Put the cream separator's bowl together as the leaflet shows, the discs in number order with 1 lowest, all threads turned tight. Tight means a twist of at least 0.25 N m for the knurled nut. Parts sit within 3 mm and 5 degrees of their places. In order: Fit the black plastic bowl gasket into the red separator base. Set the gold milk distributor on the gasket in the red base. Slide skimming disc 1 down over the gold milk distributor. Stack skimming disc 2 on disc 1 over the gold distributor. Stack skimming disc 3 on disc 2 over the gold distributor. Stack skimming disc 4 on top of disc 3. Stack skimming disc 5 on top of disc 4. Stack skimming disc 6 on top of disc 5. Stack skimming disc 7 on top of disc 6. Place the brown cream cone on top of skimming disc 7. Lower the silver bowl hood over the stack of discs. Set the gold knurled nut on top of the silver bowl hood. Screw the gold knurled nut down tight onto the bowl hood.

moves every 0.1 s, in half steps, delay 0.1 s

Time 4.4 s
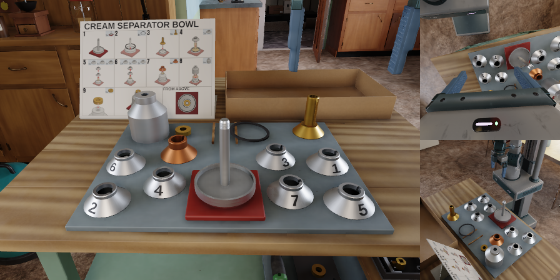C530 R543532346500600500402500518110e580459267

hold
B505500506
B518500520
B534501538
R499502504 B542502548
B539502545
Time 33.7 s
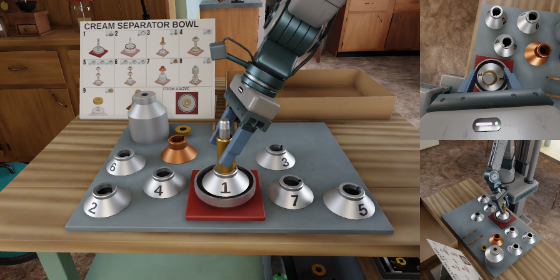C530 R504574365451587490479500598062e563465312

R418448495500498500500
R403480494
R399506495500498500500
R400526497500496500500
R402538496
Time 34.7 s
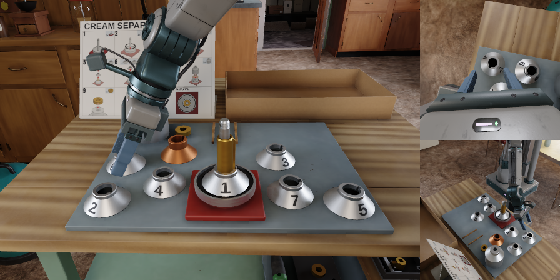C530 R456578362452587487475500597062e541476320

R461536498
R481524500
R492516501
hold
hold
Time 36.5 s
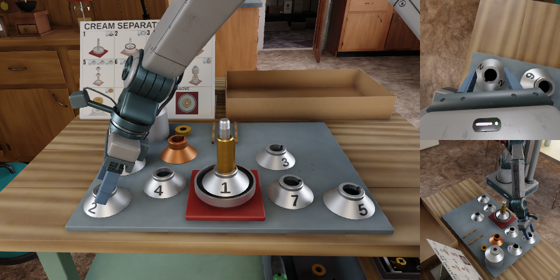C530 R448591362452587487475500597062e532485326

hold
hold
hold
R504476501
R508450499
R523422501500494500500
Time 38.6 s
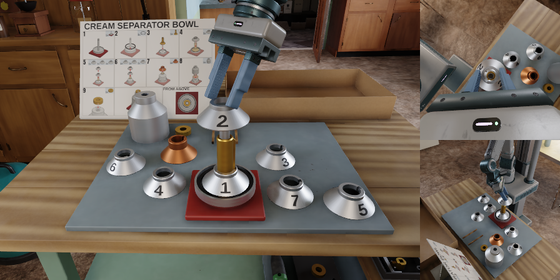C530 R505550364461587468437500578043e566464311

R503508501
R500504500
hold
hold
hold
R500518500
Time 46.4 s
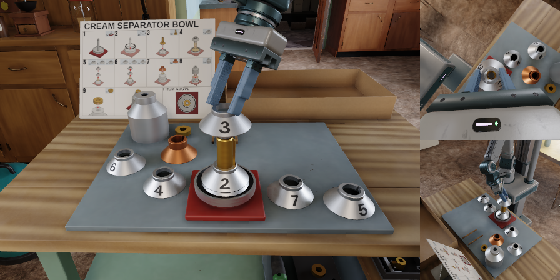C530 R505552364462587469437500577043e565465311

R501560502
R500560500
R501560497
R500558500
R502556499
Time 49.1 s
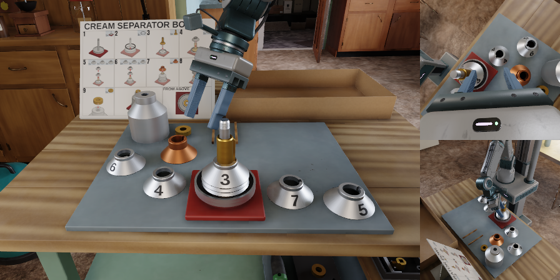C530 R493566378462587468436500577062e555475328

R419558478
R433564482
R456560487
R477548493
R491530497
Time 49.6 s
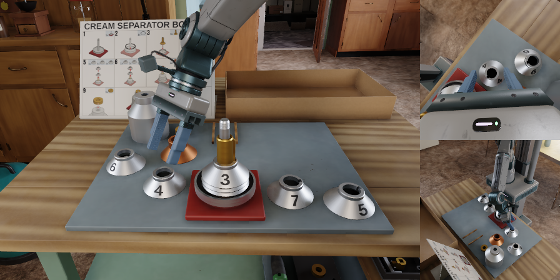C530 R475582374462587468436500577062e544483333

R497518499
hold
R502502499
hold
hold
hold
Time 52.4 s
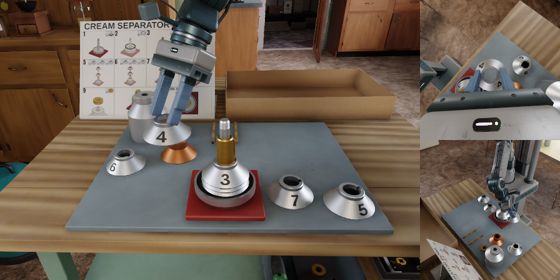C530 R480558372463586466432500573043e550476326

R577438477500492500500
R588470473500492500500
R588498473499492498500
R568516478
R544522486
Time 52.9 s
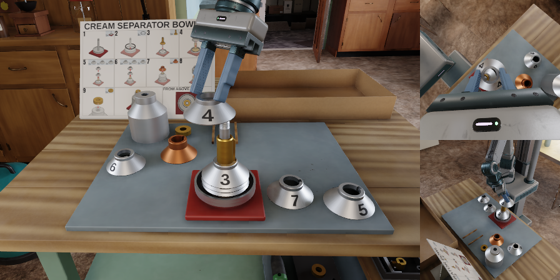C530 R501548366466587464427500568043e561467316

R523520493
R510516497
R504508499
hold
hold
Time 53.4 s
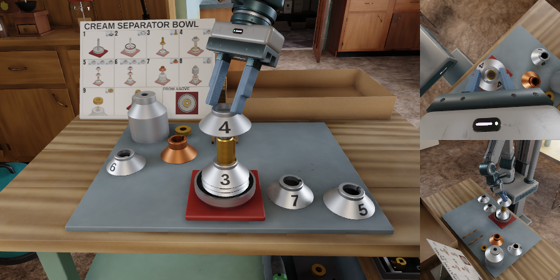C530 R505552364466587463427500568043e564466314

hold
hold
R500520500
R501544502500498500500
R501558502
R500558500
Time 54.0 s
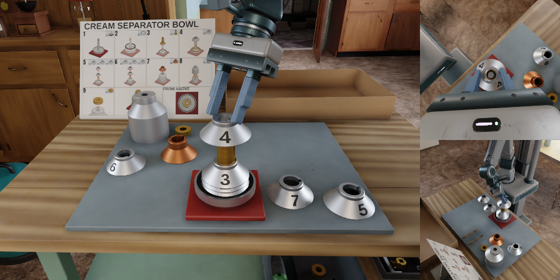C530 R506556364467587463426500567043e563467316

R499554498
R500552500501500502500
R500548500e483512518
R500542500
R500530500
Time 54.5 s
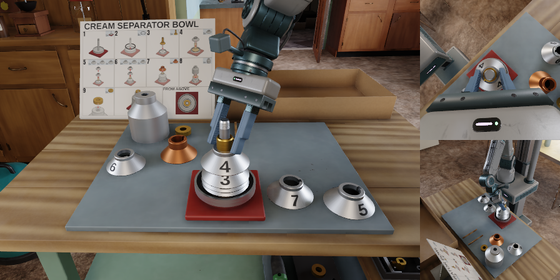C530 R505572364466587463426500567043e560470322

R501518502
hold
R500502500500500500520
hold
hold
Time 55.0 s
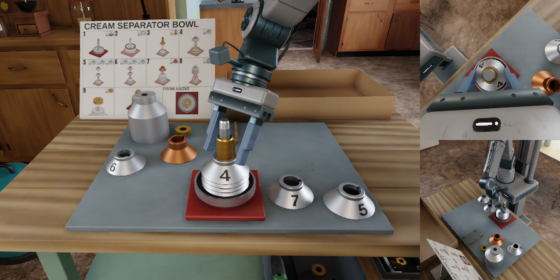C530 R505576364466587463426500567063e558471324

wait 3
R514490510
R532480521
R559476527
R581480524
R597490513500498500500
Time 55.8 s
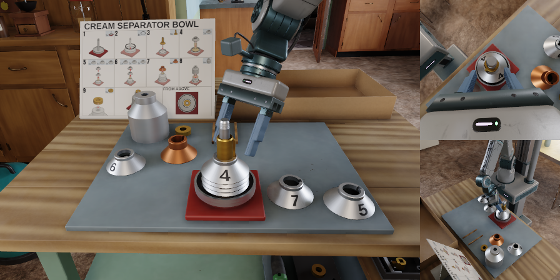C530 R512572368466587463426500567063e561470323

R601500499
R599512487500498500500
R598520478499498498500
R596526471499496498500
R593530468
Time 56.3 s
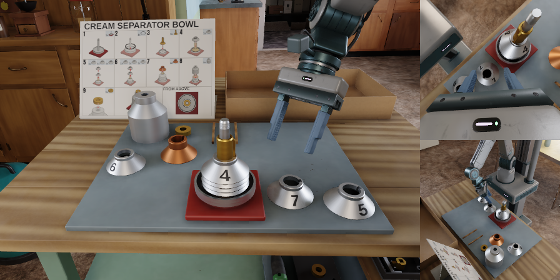C530 R538573367467587463425500566063e570468321

R586534466500498500500
R577536466
R556532473
R536526482
R520520489
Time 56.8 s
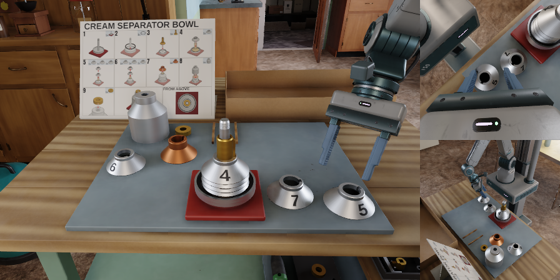C530 R559582359467587462424499565063e576467320

R511514494
hold
hold
hold
hold
hold
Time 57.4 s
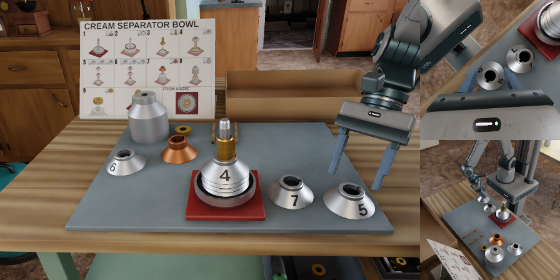C530 R562585357468587462424500565063e576467322

R503512501
R504522501
R503524501
R500520500
R500514500
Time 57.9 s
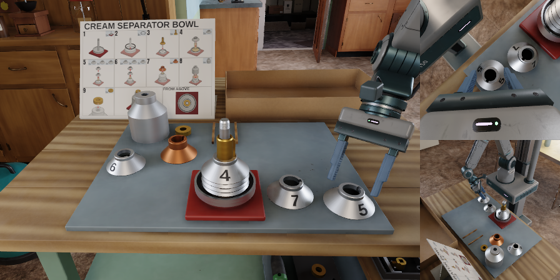C530 R562589358468587462424500565063e576469324

R500510500
hold
hold
R500500500500498500470
hold
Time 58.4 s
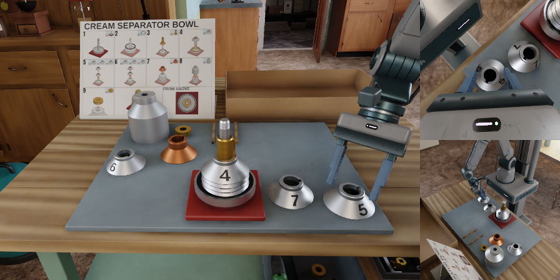C530 R562591357468587462424500565063e576470326

hold
hold
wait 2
R498476501
R494450500500502500500
R477422501500506500500
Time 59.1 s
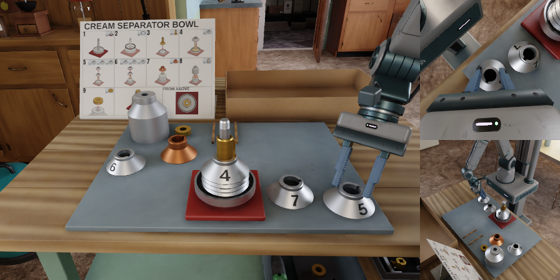C530 R562589358468587462423500564042e576469325

R459410505498508501500
R444408508498512501500
R431412508500516500500
R423418508500518500500
R417424510500518500500
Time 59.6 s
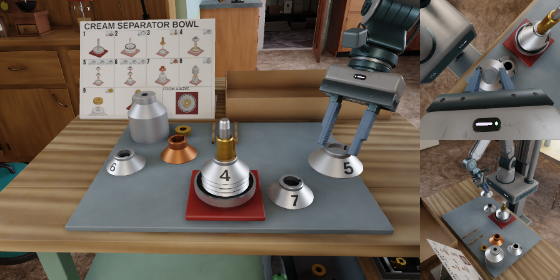C530 R550567359465587465430500571042e576463309

R413432512501518502500
R407438511501518502500
R403446511500518500500
R399454514500518500500
R399472514501516502500
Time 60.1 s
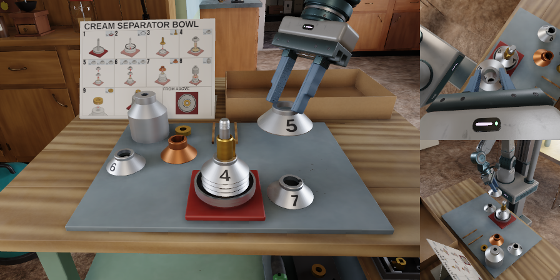C530 R527549362460587471442500582042e574461302

R403492513501514502500
R427518509501510502500
R458532505501506502500
R484532501
R496520501
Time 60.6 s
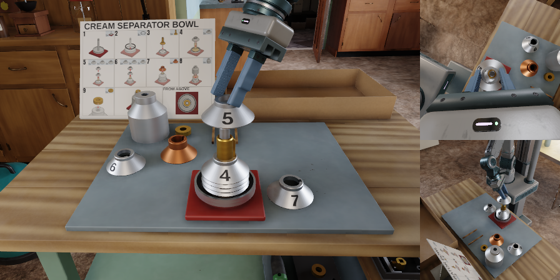C530 R505549364456587476451500587042e568463307

R500510500
hold
hold
hold
hold
R502518499
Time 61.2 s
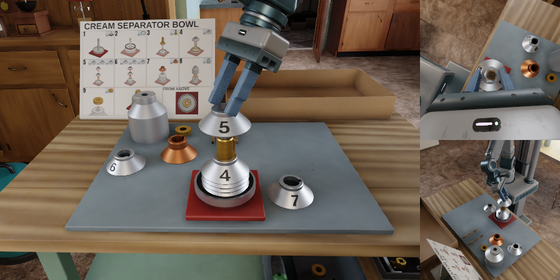C530 R505552364456587476452500587042e568463308

R502540499
R501554502
R501556502
R500554500
R500546500
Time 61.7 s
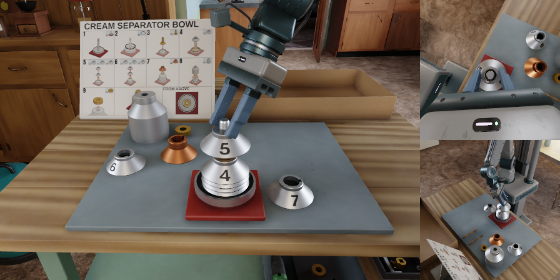C530 R505564365456586476451500587042e566465312

R500540500
R502536499
R500526500
R500516500
hold
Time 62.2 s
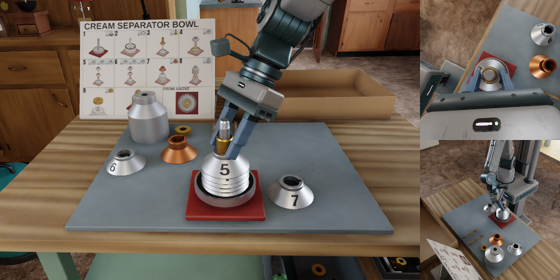C530 R505573365456587476452500587042e564467317

R502502499500498500520
hold
hold
hold
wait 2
R498476501
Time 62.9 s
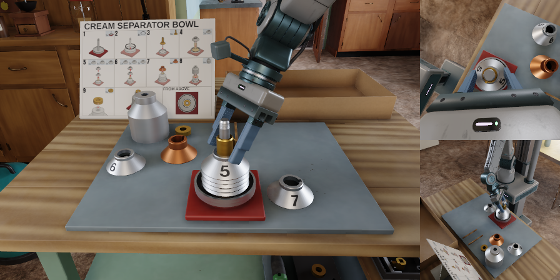C530 R505573365456587476451500587062e563467318

R494450500500502500500
R479428501500508500500
R459424505500516500500
R432458516500522500500
R411500529500526500500
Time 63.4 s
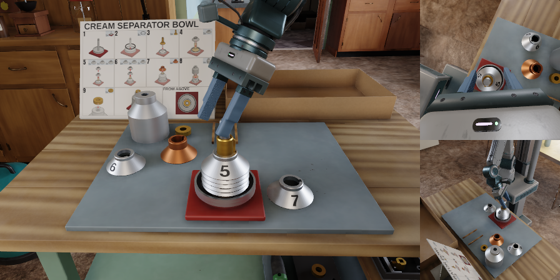C530 R499559365454587479458500591062e565465312

R400530543500528500500e443528538
R405538550500530500500
R410540553500532500500
R413544556500532500500
R413546556503532501500
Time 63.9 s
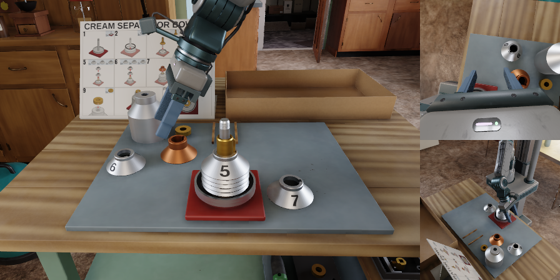C530 R474567377451587491483501599062e552472320

R416548557503530501500
R419550556503526501500
R427554553500524500500
R443548540500516500500
R464540526503508501500
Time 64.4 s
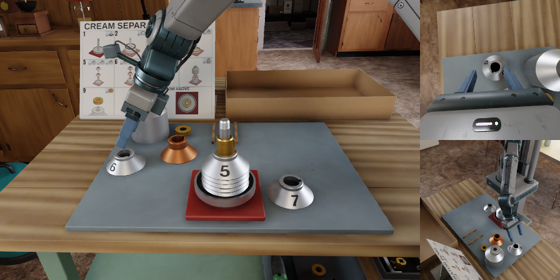C530 R453580391451587503507501600062e535485329

R483526514
R494518506
hold
hold
hold
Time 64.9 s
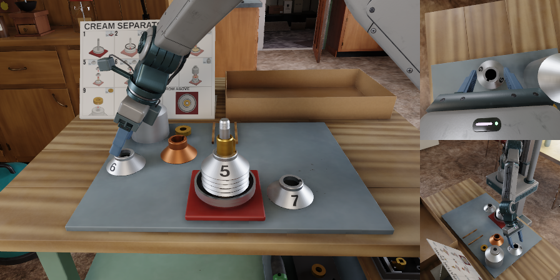C530 R450585394450587505509500600062e530491332

R500500500
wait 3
R498514501
R498530501
R498530501
R500520500
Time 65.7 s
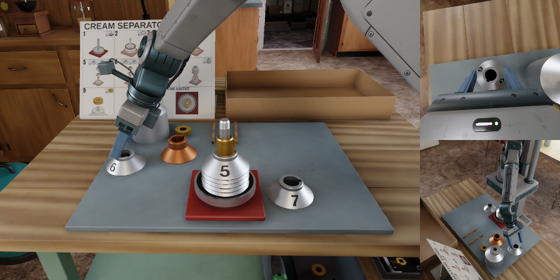C530 R449588394450587505509500600062e529493333

R500508500
hold
hold
R502500499500500500471
hold
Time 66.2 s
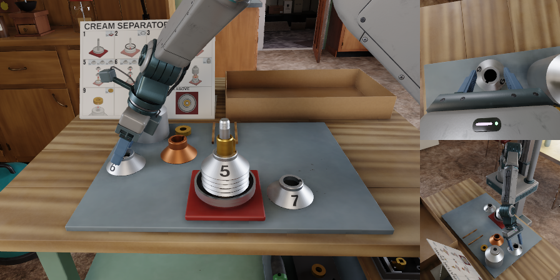C530 R449591394450587505509500600062e529494334

hold
hold
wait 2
R502478499
R505454496
R520428489500496500500
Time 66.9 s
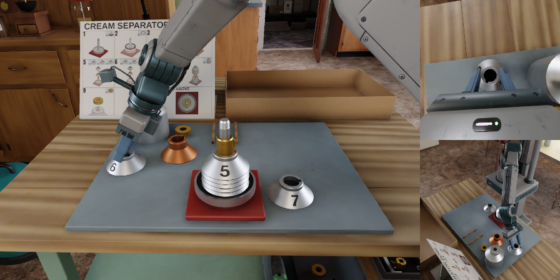C530 R449590394450587505509500600042e529493334

R534416482500490500500
R549412476500482500500
R557418469498478501500
R565426466497476499500
R570430462499474498500
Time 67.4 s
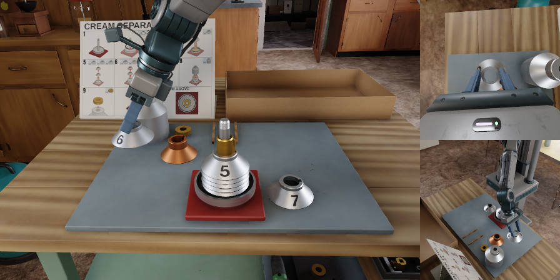C530 R459569388450586499498500600042e539481327

R573434459500470500500
R577440458500470500500
R581446459498470501500
R584450456497472499500
R588458454497472499500
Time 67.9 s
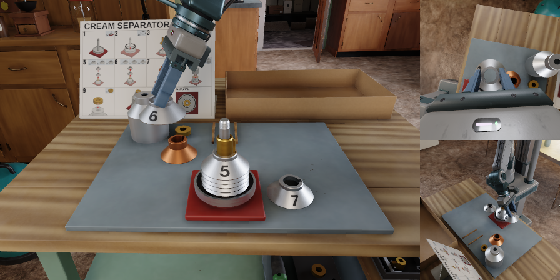C530 R478552378451586487473499596042e555470318

R588468452500474500500
R586488455500478500500
R581506459499482498500
R558524471497488499500
R530532484498492501500
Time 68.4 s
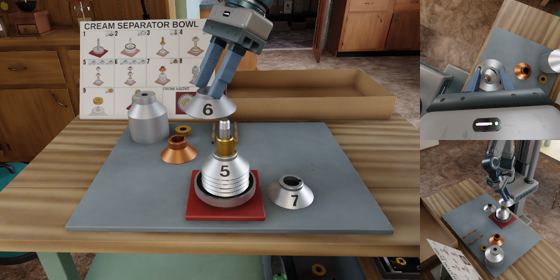C530 R501546367455587477453499589042e567463308

R513528494
R504518499
R500508500
hold
hold
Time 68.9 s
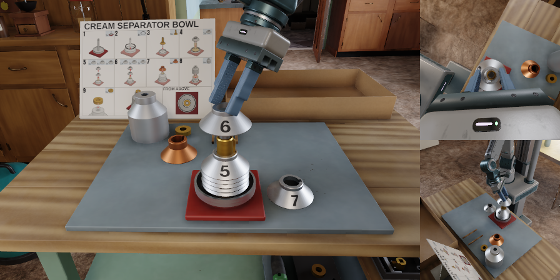C530 R505552364456586475450500587042e567463308

hold
hold
R500516500
R498536501500502500500
R498552501
R500556500
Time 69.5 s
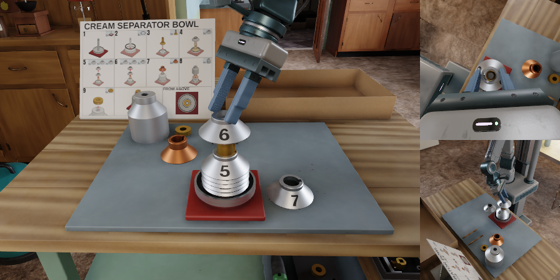C530 R505557364456586475451500587042e566464309

R502550499
R500542500
R500534500
R502530499
R500522500
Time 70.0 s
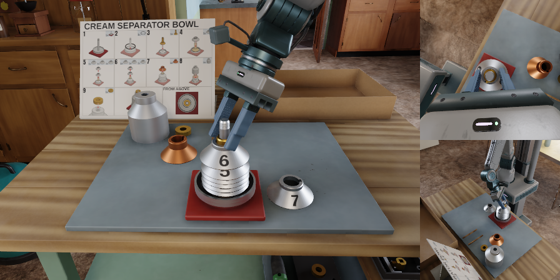C530 R505569364456586475451500587042e564466315

R500512500
hold
R502502499500500500520
hold
hold
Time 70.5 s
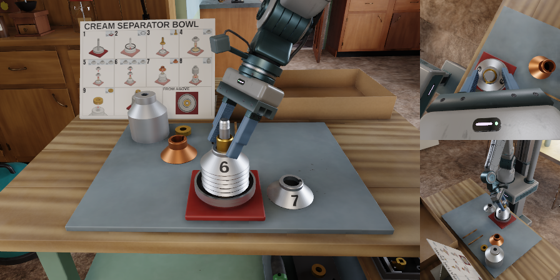C530 R505571364456586475451500587062e563467316

hold
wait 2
R515492508
R532486513
R559490514
R580504512
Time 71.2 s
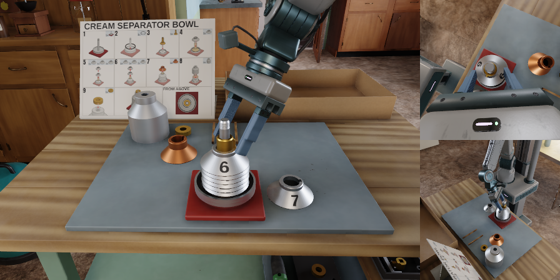C530 R509570366456586475451500587062e564467316

R590522504
R587538495500498500500
R577548490
R564552490
R544544492
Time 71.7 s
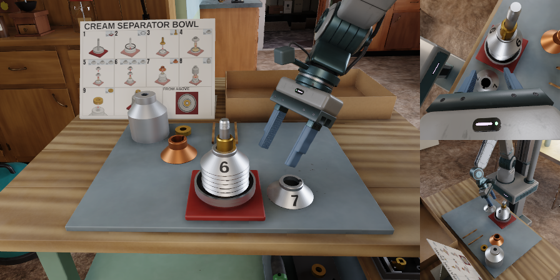C530 R531578366456586475451500587062e570466317

R527534493
R513522496
R506514498
R502506499
hold
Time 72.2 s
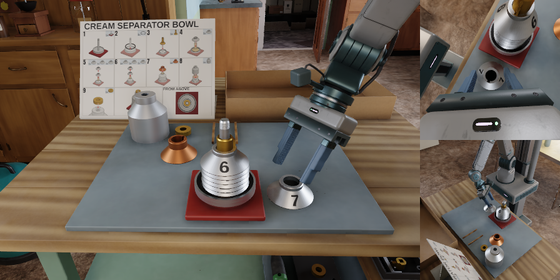C530 R536585365456586475450500587062e571468322

hold
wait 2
R501516502e489506510
R501530502e486512521
R501530502e492512521
R502518499e499508515
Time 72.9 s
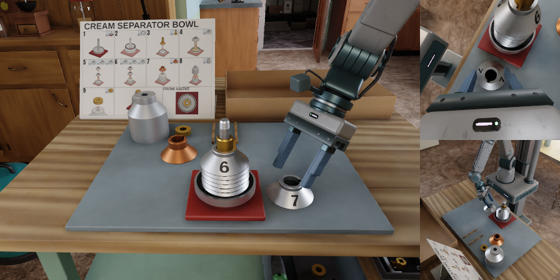C530 R536588365456586475450500587062e570469324

R502508499
R500504500
hold
hold
R500500500500500500471
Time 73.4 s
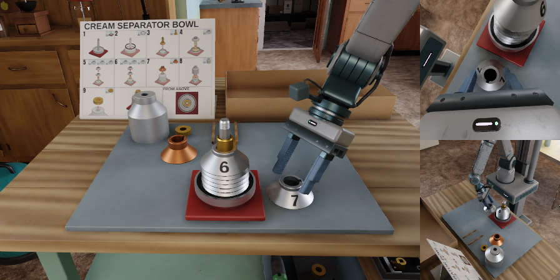C530 R537591365456586475450500587062e569470326

hold
hold
hold
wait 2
R500478500
R498452501
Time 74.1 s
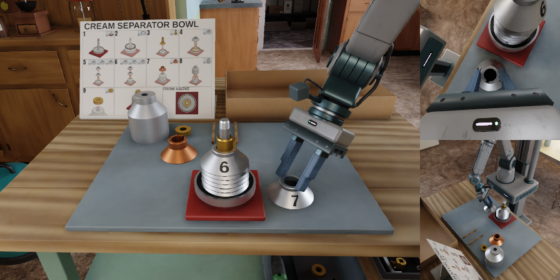C530 R537591365456586475450500587042e569470326

R496424499
R493406498500502500500
R487398500500504500500
R479396501500506500500
R468400500500506500500
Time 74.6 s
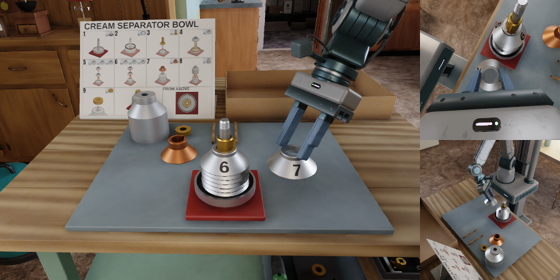C530 R535571365456587476452500588042e572464312

R456406500500506500500
R437422500498506501500
R422440500498506501500
R411470499500504500500
R411496499500504500500
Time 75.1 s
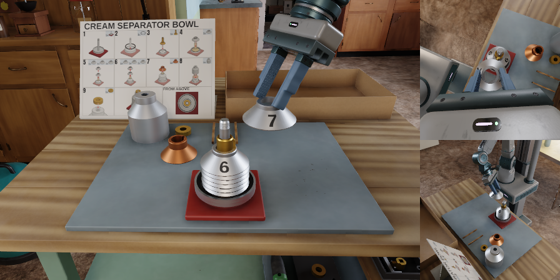C530 R521549365455587478457500590042e573461302

R429516500
R454522500501502502500
R477518499
R491514499
R498508501
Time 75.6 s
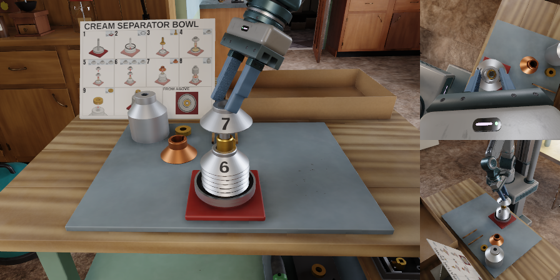C530 R505551365454587479459500591042e569462306

hold
hold
hold
hold
R500520500
R502542499
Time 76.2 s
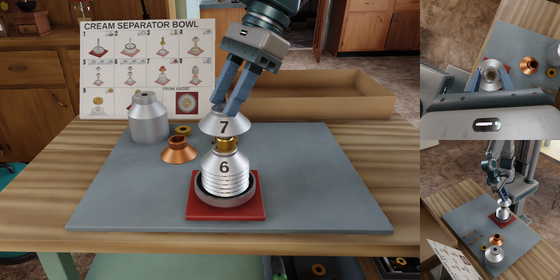C530 R505552365454586480459500591042e568463306

R502556499
R500556500
R500550500
R501540502
R502526499
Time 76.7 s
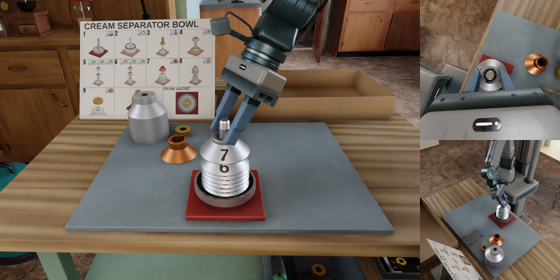C530 R505566365454586479459500591042e566465312

R502516499
R500506500
R500502500500500500520
hold
hold
